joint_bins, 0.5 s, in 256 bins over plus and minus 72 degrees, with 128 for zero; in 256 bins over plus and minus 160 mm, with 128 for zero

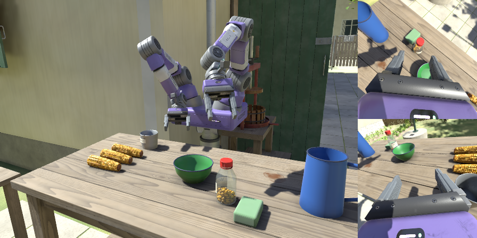R joints -8 52 8 146 0 -81 152, 427 16 902, 85 40 -34, 42 -91 0, 88. L joints -8 34 -12 85 -60 36 -113, 639 303 1038, 55 36 -75, 52 -85 -2, 66. Torso joints 195. Camera 1402 572 1252, -84 -47 -27, -48 88 -4

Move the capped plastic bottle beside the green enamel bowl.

done
